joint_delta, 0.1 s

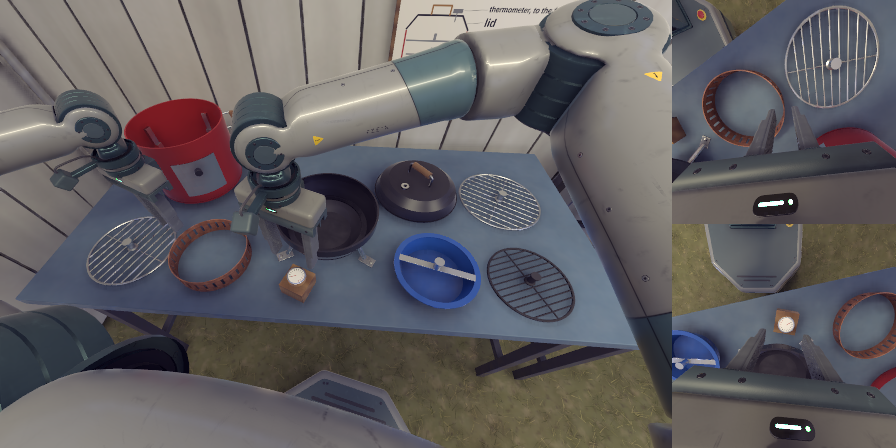R joints 102 -10 -95 109 -81 80 -55, 359 177 147, 0 -1 -100, 14 99 -1, 68. L joints 127 92 -129 127 87 -89 25, 384 504 97, 0 0 -100, 18 98 0, 30. Torso joints 582. Camera 126 25 580, 59 17 -79, 28 -96 0

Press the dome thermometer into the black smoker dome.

R471490469504463478518500 L499501500502499500501500
